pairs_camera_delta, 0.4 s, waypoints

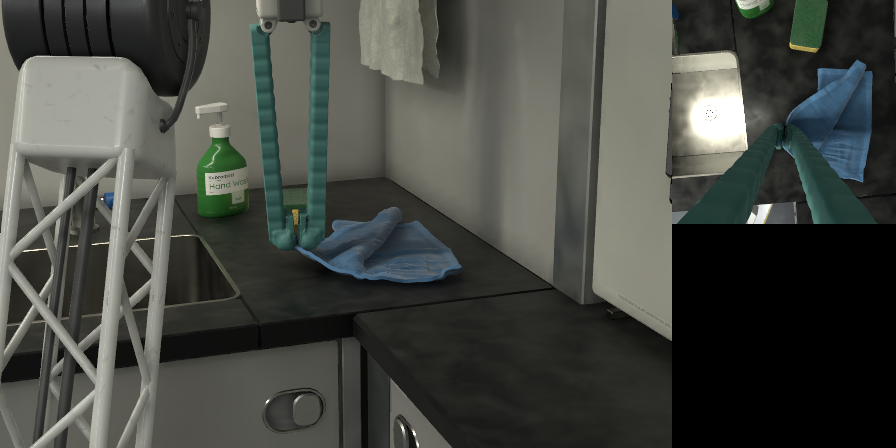R -50 6 1401, 2 96 27, 100 -5 9, 2. Camera 1527, -2 -96 -28

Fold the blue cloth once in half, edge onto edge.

position x=+3 y=-7 z=-4 rotation rx=+1.8 ry=+0.7 rz=+0.1 grip=-2
